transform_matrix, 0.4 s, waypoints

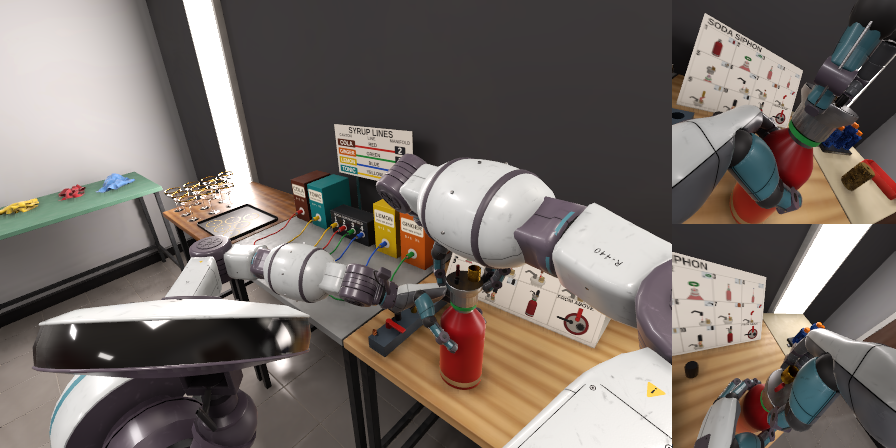R 691 -5 1122, 1 2 -100, 62 -78 -1, 66, tips 21 13 153, 30 99 155, 5 99 154. L 688 -10 987, 0 -87 -49, -100 0 1, 84, tips 21 -6 153, 30 -108 155, 5 -112 155. Base. Camera 117 -340 1577, 55 72 -43, 76 -65 -11
right matrix: 0.782 0.623 0.008 0.691 0.623 -0.782 0.016 -0.005 0.017 -0.008 -1.000 1.122; gripper: 0.066; thumb: 0.021 0.013 0.153; index: 0.030 0.099 0.155; middle: 0.005 0.099 0.154
left matrix: 0.007 -1.000 0.000 0.688 -0.493 -0.003 -0.870 -0.010 0.870 0.006 -0.493 0.987; gripper: 0.084; thumb: 0.021 -0.006 0.153; index: 0.030 -0.108 0.155; middle: 0.005 -0.112 0.155
base: 0.000 0.000 0.000

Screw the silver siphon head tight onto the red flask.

right matrix: 0.766 0.643 0.004 0.691 0.643 -0.766 0.022 -0.005 0.018 -0.015 -1.000 1.121; gripper: 0.069; thumb: 0.021 0.012 0.153; index: 0.030 0.100 0.155; middle: 0.006 0.101 0.154
left matrix: 0.008 -1.000 0.001 0.688 -0.493 -0.005 -0.870 -0.011 0.870 0.007 -0.493 0.987; gripper: 0.069; thumb: 0.023 -0.037 0.151; index: 0.029 -0.089 0.154; middle: 0.006 -0.099 0.153
